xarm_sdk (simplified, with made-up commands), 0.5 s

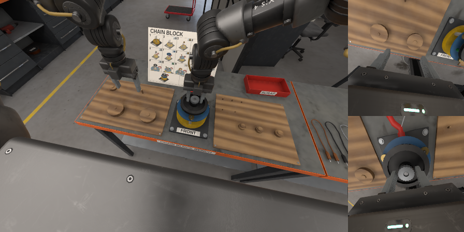R 483 -11 148, 0 0 -100, 3 -100 0, 49. L 441 270 214, 0 0 -100, -3 -100 0, 80. Base. Camera 117 14 587, 51 10 -86, 19 -98 0
right.set_servo_cartesian([483.4, -10.7, 148.1, -180.0, 0.2, 1.8])
right.set_gripper_position(378)
left.set_servo_cartesian([441.4, 270.4, 213.9, -179.7, -0.2, -1.5])
left.set_gripper_position(620)
base.move(0.0, 0.0, 0.0)

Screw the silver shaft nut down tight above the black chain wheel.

right.set_servo_cartesian([483.3, -11.1, 149.1, -180.0, 0.2, 65.6])
left.set_servo_cartesian([441.4, 270.2, 214.1, -179.7, -0.2, -1.5])
